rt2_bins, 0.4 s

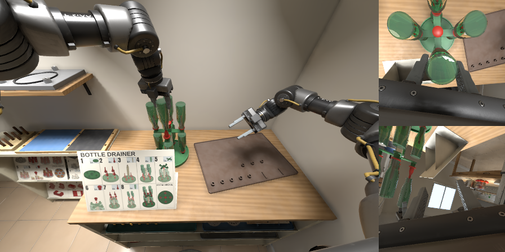R 545 -296 299, -16 88 -45, -80 -38 -46, 56. L 622 27 426, 24 -11 -96, -40 -92 0, 49. Base. Head -9 40. Camera 134 -13 712, 75 -12 -65, -15 -99 0

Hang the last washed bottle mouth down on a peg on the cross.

0 128 128 128 128 128 128 126 128 128 96 128 128 128 163 128 128 128 128 128
